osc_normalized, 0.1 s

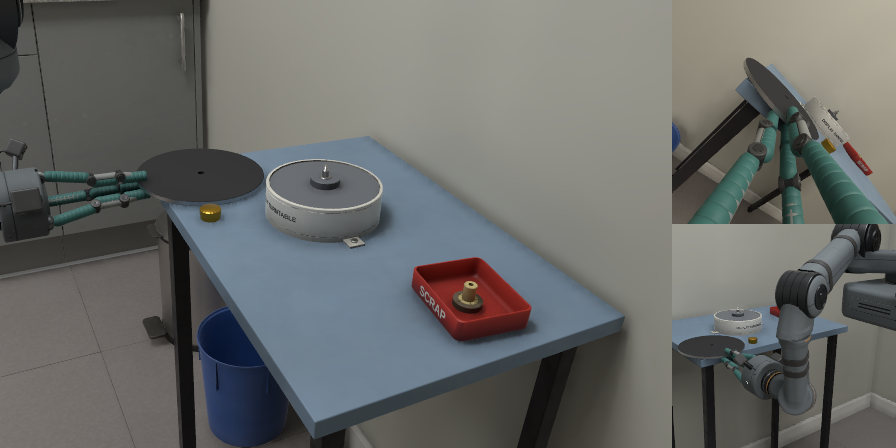R 373 376 2, 100 0 1, -1 0 100, 15. Camera 161 -579 477, 45 75 -48, 88 -48 7

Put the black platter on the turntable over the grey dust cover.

[-0.002, -0.003, 0.094, 0.000, 0.000, 0.000, 1.00]
